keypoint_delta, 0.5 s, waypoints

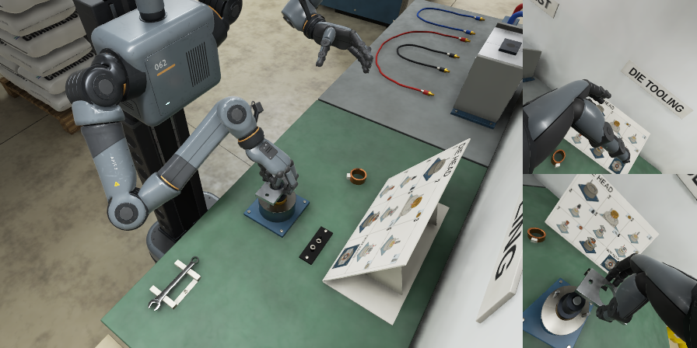R 22 739 611, 1 100 -3, 83 -3 -55, 50, tips 16 12 124, 26 79 125, 6 78 125, -13 42 57. L 190 514 808, 0 27 -96, -100 3 1, 96, tips 17 13 122, 29 -106 123, 6 -107 125, -18 -107 121. Base. Camera 918, -2 76 65, 100 3 0

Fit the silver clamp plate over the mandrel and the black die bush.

R502529543514500492488501507t502524496i499489499m500488497r500499500 L500500500 B500500500
